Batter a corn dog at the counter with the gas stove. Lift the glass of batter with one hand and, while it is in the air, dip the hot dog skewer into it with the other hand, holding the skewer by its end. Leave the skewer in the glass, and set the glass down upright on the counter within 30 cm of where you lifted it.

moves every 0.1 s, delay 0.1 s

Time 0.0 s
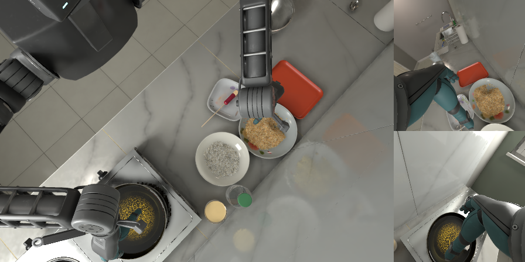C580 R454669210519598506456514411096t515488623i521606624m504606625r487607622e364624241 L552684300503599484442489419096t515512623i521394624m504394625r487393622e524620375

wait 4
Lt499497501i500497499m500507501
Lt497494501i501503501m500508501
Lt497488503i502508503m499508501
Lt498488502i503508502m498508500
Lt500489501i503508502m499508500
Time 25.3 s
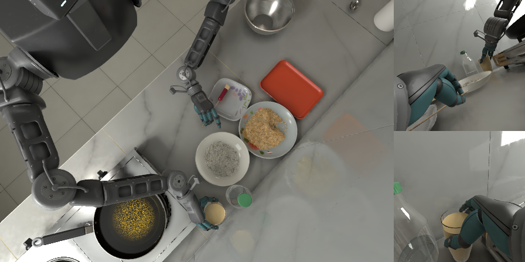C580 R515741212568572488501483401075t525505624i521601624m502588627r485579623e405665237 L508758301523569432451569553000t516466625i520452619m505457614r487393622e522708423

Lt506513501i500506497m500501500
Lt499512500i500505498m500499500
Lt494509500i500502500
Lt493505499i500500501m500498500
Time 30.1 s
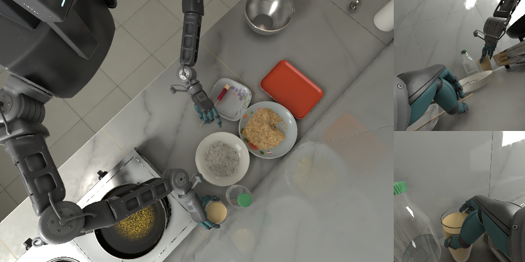C580 R517741213568572489502483402075t525505624i521601624m502588627r485580623e413662217 L509758302524569432451569553009t515482624i520459616m505457614r487393622e492708432

hold
R501500500 L500499499500497499500
L499499499500493499500
L497499498500489499500
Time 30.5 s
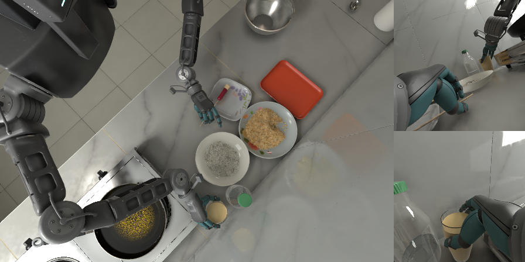C580 R517741213568572488502483402075t525505624i521601624m502588627r485580623e413663218 L509758302527569433449569551009t515482624i520459616m505457614r487393622e492709432

R499499500 L497499499501486498500
R499499499 L497498498501485498500
L497499499501485498500
L497499499501486498500e494513485
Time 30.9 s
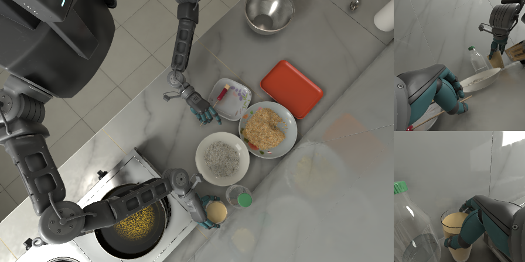C580 R517742213568572489502483402075t525505624i521601624m502588627r485579623e413663217 L508757302541569440442570541009t515482624i520459616m505457614r487393622e489714428

L497499499501488498500
L498499498501491499500
L498500499500495499500
L500499499500498499500
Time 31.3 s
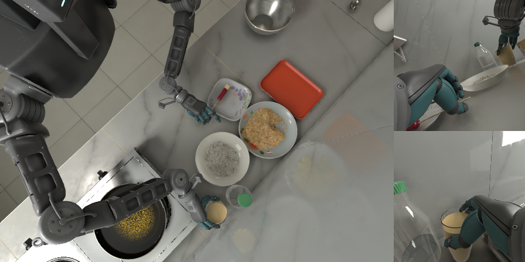C580 R517742213568572489502483402075t525505624i521601624m502588627r485579623e413663217 L507757302551569449437571532009t515482624i520459616m505457614r487393622e486720422

L501499500
hold
L500500500
Lt500491500
Lt497493501
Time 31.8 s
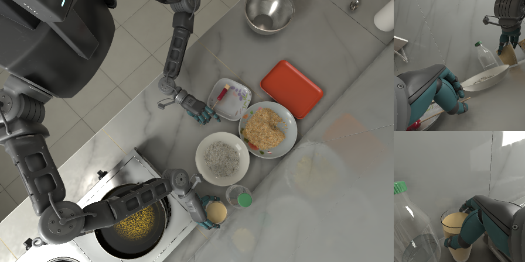C580 R517742213568572489502483402075t525505624i521601624m502588627r485579623e413663217 L507757302552568449437571531009t515481624i520459616m505457614r487393622e486720421

Lt498493501
Lt499492500
Lt501490499
Lt501489499
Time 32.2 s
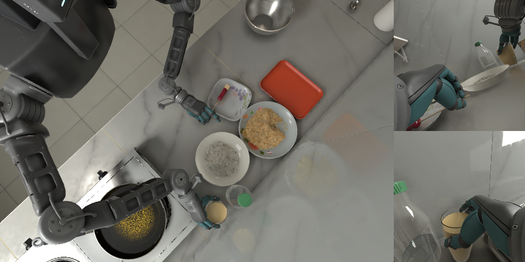C580 R517742213568572489502483402075t525505624i521601624m502588627r485579623e413663217 L507757302552568449437571532000t514472625i520459616m505457614r487393622e486720421

Lt501487498i500500499m500501500
Lt501486497m500503500
Lt501486497i499502498m500504499
Lt501486497i499504497
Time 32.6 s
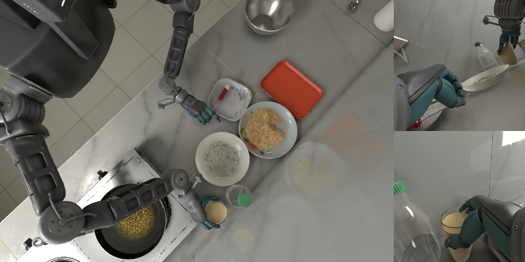C580 R517742213568572489502483402075t525505624i521601624m502588627r485579623e413663217 L508757302552568449437571532000t514468626i521457617m505455616r487393622e486720421

Li499505497m500506496
Lt502486497
hold
Lt501503499i500502499m500503497
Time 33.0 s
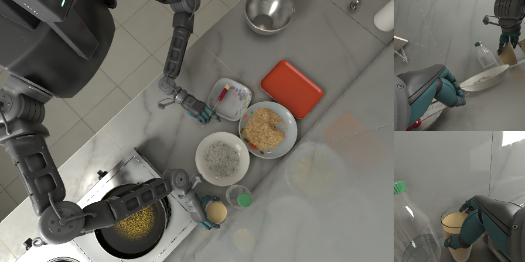C580 R517742213568572489502483402075t525505624i521601624m502588627r485579623e413663217 L508757302552568449437571532000t514468626i519457616m505455616r487393622e486720421

Lt505507500i500504499
Lt508507499m500504496
Lt508510500m500503497
Lt500511500i500499500m500500499
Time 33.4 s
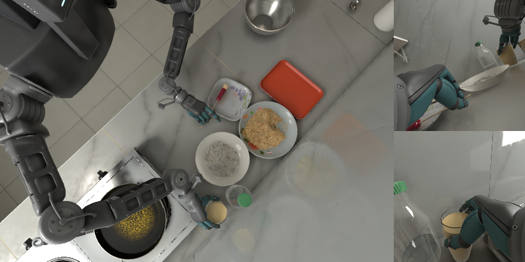C580 R517742213568572489502483402075t525505624i521601624m502588627r485579623e413663217 L508757302552568449437571532001t520475626i520461615m505459613r487393622e486720421

Lt494508499m500499501
Lt494502499m500498502
Lt496498499
Lt499497500
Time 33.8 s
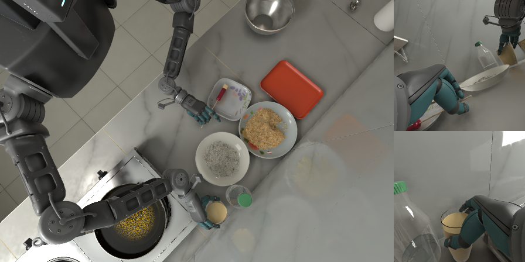C580 R517742213568572489502483402075t525505624i521601624m502588627r485579623e413663217 L508757302552568449437571532010t516483625i519459615m505457614r487393622e486720421

hold
Li500499500
Lt500499499
hold
L500500499500499500500
L501500498500498500500
L502500497500498500500
L503501497500497500500
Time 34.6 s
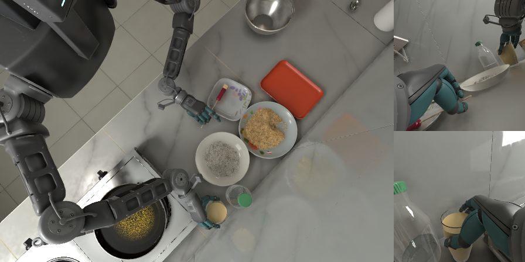C580 R517742213568572489502483402075t525505624i521601624m502588627r485579623e413663217 L508757302553568450437571531008t515480624i520459615m505457614r487393622e485721420

L503502497500495500500
L501502497500496500500
L500501498500498500500
hold
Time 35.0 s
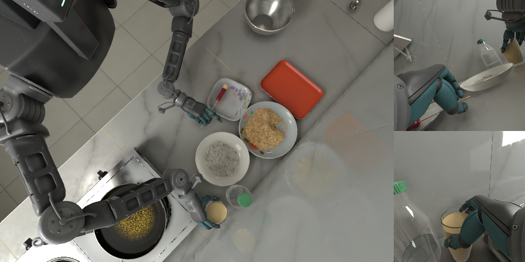C580 R517742213568572489502483402075t525505624i521601624m502588627r485579623e413663217 L509758300555568453435571527008t515480624i520459615m505457614r487393622e484723417

hold
L500500499
hold
Lt500492500
Lt497494501
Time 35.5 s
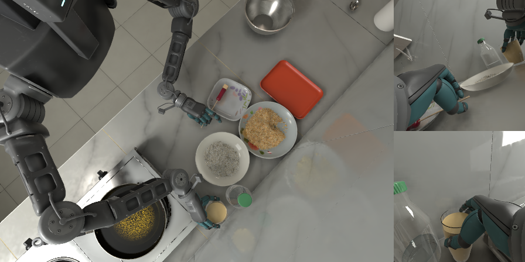C580 R517742213568572489502483402075t525505624i521601624m502588627r485579623e413663217 L509758300556568453435571527008t515480624i520459615m505457614r487393622e484723417

Lt498494501
Lt499493500
Lt501491500
Lt501491499
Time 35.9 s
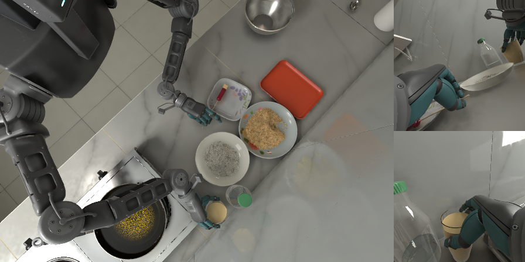C580 R517742213568572489502483402075t525505624i521601624m502588627r485579623e413663217 L509758300556568453435571527000t514472625i519458616m505457614r487393622e484723417

Lt501489499i500501501
Lt501486497i500503499m500502499
Lt501486497i500504499
Lt501486496i501505497m500504497
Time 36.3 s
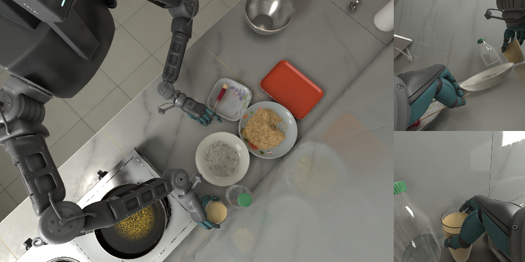C580 R517742213568572489502483402075t525505624i521601624m502588627r485579623e413663217 L509758300556568453435571527000t514468626i519457617m505456615r487393622e484723417

Lt501486497i501506497m500505497
hold
hold
R500498500 L501496501498500501500
R500497500 L501491502496500502500
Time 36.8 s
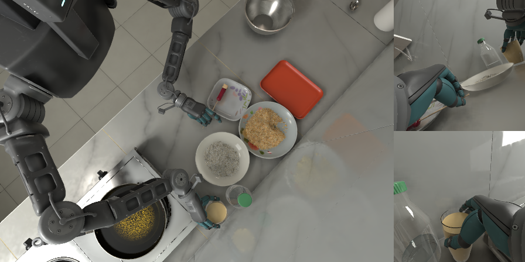C580 R517742213568572489502483402075t525505624i521601624m502588627r485579623e413663217 L509758300556568453435571527000t513469626i520458617m505457615r487393622e484723417

R500495500 L502485504492500504500
R501493500 L504479505489499506500
R501491500 L506474508487499507500e505491515
R500490500499500500500 L507472510486500507500
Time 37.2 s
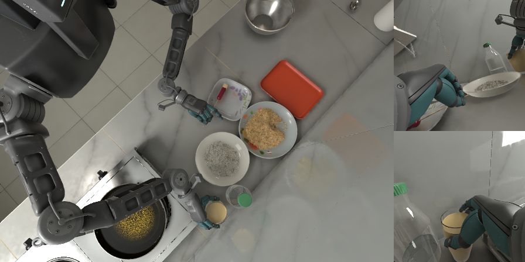C580 R517740213568572489502483402075t525505624i521601624m502588627r485580623e412662217 L509751302552566446431570519000t513469626i520458617m505457615r487393622e484722421

R499487500498500500500 L508472512485500507500
R499487501498500500500 L507473513485500508500
R498487502498500501500 L508474515485500508500
R498488503497500501500 L510475516485500507500e502485522
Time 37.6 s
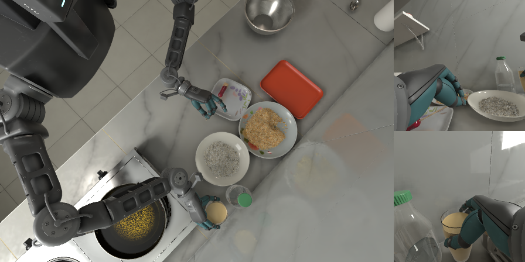C580 R516737214568572487502481402075t525505624i521601624m502588627r485580623e411660217 L512741306546560434424565506000t514469626i520458617m505457615r487393622e486717429

R498488503496500500500 L511477518485500507500
R497488504496500500500 L511478519485500508500
R496488505 L511480520485500508500
R495489506499500501500 L512481521485500507500
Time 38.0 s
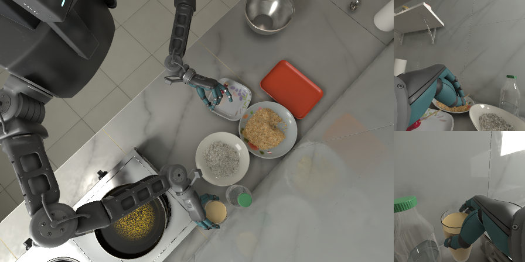C580 R515731215568572483502475403075t525505624i521601624m502588627r485580623e411658217 L516728314538547420416553491000t514469626i520458617m505457615r487393622e486710439

R495488507499501501500 L513482522485500507500
R494489509 L513484523486500508500
R493490511 L513486525486500508500e496478521
R491491512 L513488524486499507500
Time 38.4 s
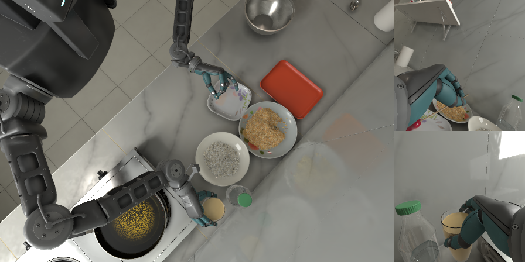C580 R513727218567572482502474403075t525505624i521601624m502588627r485579623e410656216 L521720323533532411410540481000t514469626i520458617m505457615r487393622e484703450

R493493510500501500500 L511491519488499506500e491489516
R495495507 L507494512491500504500e483504512
R495496506 L506496510493500503500e473517511
R495496507 L506497511494500503500e467522509
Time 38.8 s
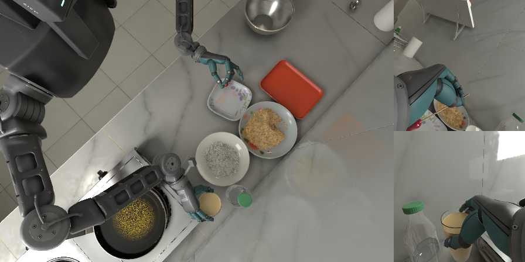C580 R510725223566572481501474403075t525505624i521601624m502588627r485579623e409655216 L525715332531519407407527474000t514469626i520458617m505457615r487393622e479698457

R494496508 L507496513493500504500e462524508
R493495512500501499500 L510493517491500505500e454527505
R490495515 L512490520490500506500e452526502
R488495519500501500500 L512482520489503507500e464514503
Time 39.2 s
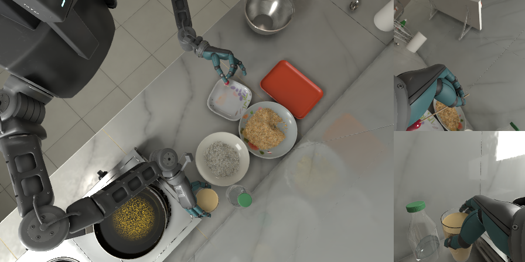C580 R507723227567572481500474403075t525505624i521601624m502588627r485580623e409654216 L528713337529510405405518473000t514469626i520458617m505457615r487393622e463708461

R487495521 L511471516489507507500e482501506
R486495524500501500500 L507463507490510506500e499491508
R485496525 L501460498491512505500e511485507
R485497526 L496459488493514503500e520483505
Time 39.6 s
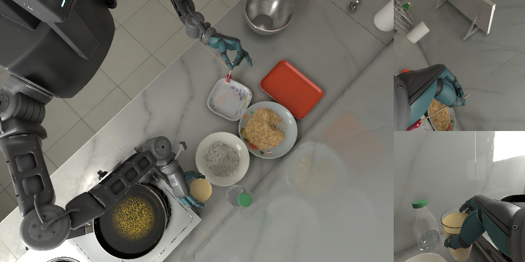C580 R501722236567572480499474403075t525505624i521601624m502588627r485580623e410654216 L532701343519497402402504481000t514469626i520458617m505457615r487393622e454710463

R485497526500501500500 L493460480495515502500e527483501
R485497526 L489463474497515501500t503486497m500501499e532484497
R485498526 L486466470499515500500m500501498e534485492
R485498525 L484470467500514499500e535486488
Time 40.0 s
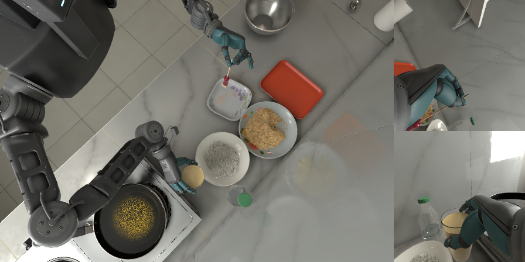C580 R494721248566572479497474403075t525505624i521601624m502588627r485579623e414655218 L527684336498490401400499502000t514469626i520458617m505456615r487393622e465702464

R486498524e516496510 L484472465500513499500m500503497e535489483
R487498522e519490513 L483475464500513500500m500505496e534493479
R489498520e519488514 L481477462500513500500m500505497e535493474
R490499517e517487514 L480479461500512500500
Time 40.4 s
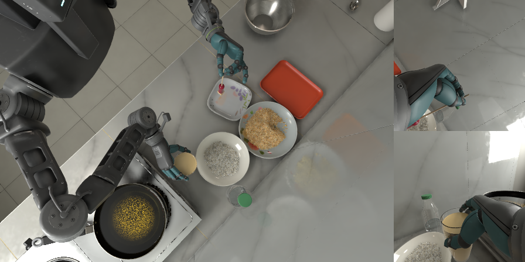C580 R488721258566572479497474403075t525505624i521601624m502588627r485579623e421653222 L519671321477490403403500523000t514468626i520458617m505456614r487393622e480698456

R492498514e515488514 L480480461500511499500
R494498510e511489511 L480482460500511499500
R496499506e507493508 L479484459500511500500
R498499502e503495504 L478485459500510500500
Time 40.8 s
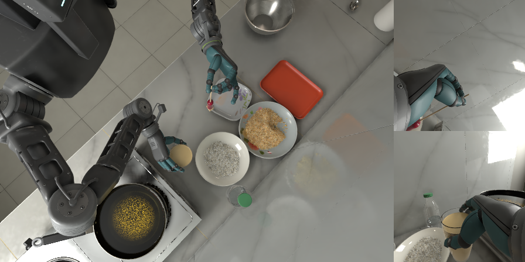C580 R484721265567572479497474403075t525505624i521601624m502588627r485579623e427649228 L510663304461490409408501540000t514469626i520458617m505456614r487393622e494695443

Re501496502 L478487459500510500500
R500498500 L478489459500509499500
L478490458499509499500
L478493459500508500500
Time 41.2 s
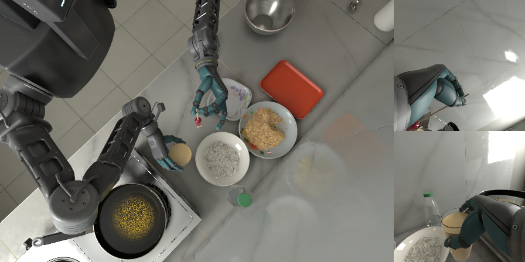C580 R484721265566572479497474403075t525505624i521601624m502588627r485579623e428647229 L499657286447491416415502553000t514469626i520458617m505456614r487393622e504693425

L479494461500507500500
L482496466500505500500
L485498472500503500500e503499470
L489500481500502500500
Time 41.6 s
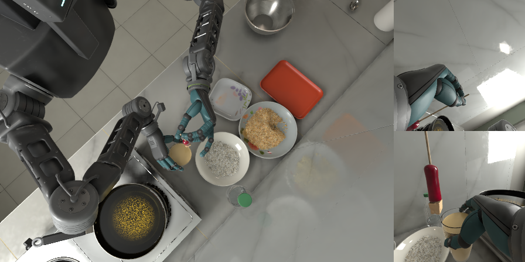C580 R484721265566572479497474403075t525505624i521601624m502588627r485579623e428647229 L490655270438490422422502562000t514469626i520458617m505456614r487393622e509692407

L493500488
L498500494
L500500498
hold
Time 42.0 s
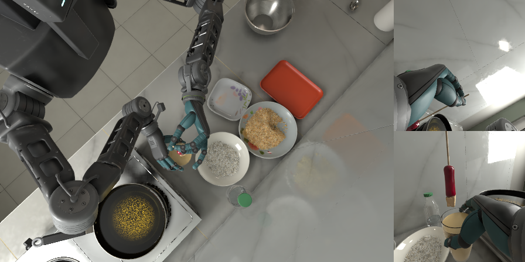C580 R484721265566572479498474403075t525505624i521601624m502588627r485579623e428647229 L486655263437490423423502564000t514469626i520458617m505456614r487393622e509692400

hold
hold
hold
hold
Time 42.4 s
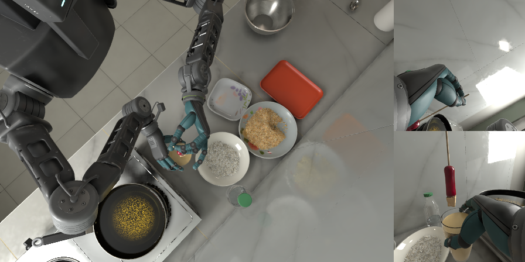C580 R484721266566572479498474403075t525505624i521601624m502588627r485579623e428647229 L486655263437490423423502563000t514469626i520458617m505456614r487393622e509692400

R500499500
hold
hold
hold
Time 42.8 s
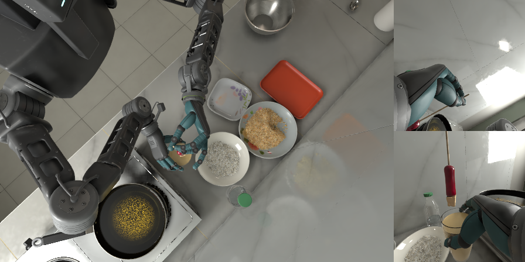C580 R484721266566572479498474403075t525505624i521601624m502588627r485579623e428647229 L486655264437490423423502563000t514469626i520458617m505456614r487393622e509692400

L499505500500500501500
L498511500500500502500
L498521499500500502500
L500529498501500502500
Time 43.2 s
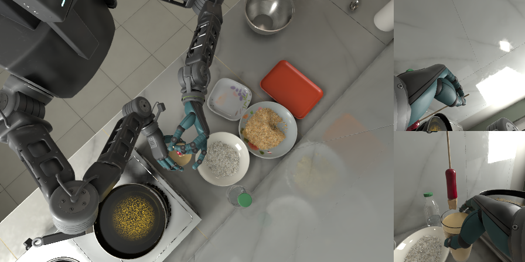C580 R484721266566572479498474403075t525505624i521601624m502588627r485579623e428647229 L486657264437489423423501563000t514469626i520458617m505456614r487393622e508694400

L503534494503500503500
L505535490505500503500
L507534486507500503500
L507534485509500504500
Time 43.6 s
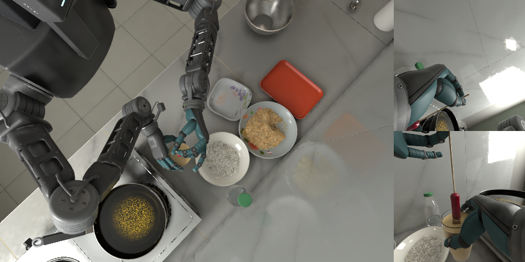C580 R484721266566572479498474403075t525505624i521601624m502588627r485579623e428647229 L487671261437490423423496563000t514469626i520458617m505456614r487393622e505700400

L507531485509500504500e504491491
L506528486508500503500e504491490
L506524488506500503500e503493491
L505520491505500502500
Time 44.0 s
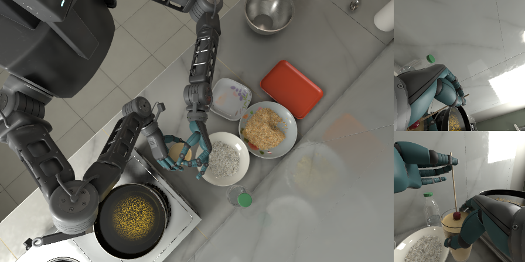C580 R484721266566572479498474403075t525505624i521601624m502588627r485579623e428647229 L490685255438496422423484562000t514469626i520458617m505456614r487393622e506698396

L503513494504500501500
L502508496
hold
L500501499501500500500
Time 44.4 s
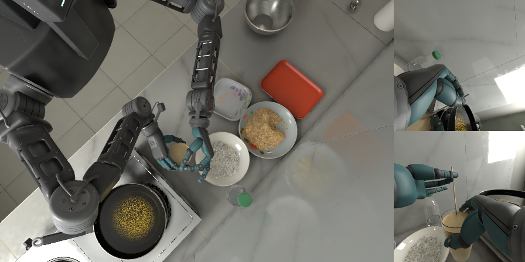C580 R484721266566572479498474403075t525505624i521601624m502588627r485579623e428647229 L491691252438499422424478561000t514469626i520458617m505456614r487393622e507696394

hold
hold
Lt502489498i500504498m500501500
Lt501496499i500501499
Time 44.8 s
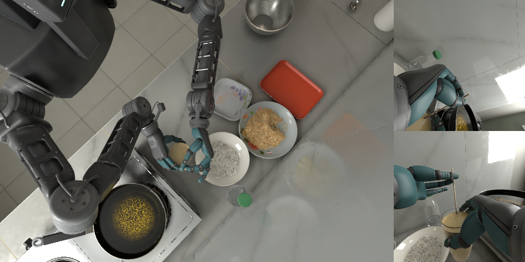C580 R484721266566572479498474403075t525505624i521601624m502588627r485579623e428647229 L491692252438500422424478561000t514469626i520458617m505456614r487393622e507695394

Lt500501500i500499500m500499500
Lt500503499i499497500m500497500
Lt500505500i500495501m500495501
Lt501512498i501478506m500483507
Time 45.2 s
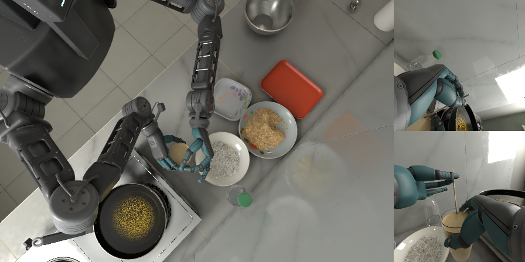C580 R484721266566572479498474403075t525505624i521601624m502588627r485579623e428647229 L491692252438500422424478561000t514471627i521457617m505456614r487393622e507695394

Lt501508498i500477507m499482508
Lt500502498i500484505m499484507
Li499494502m499491504
Lt500497500i500498501m500495502
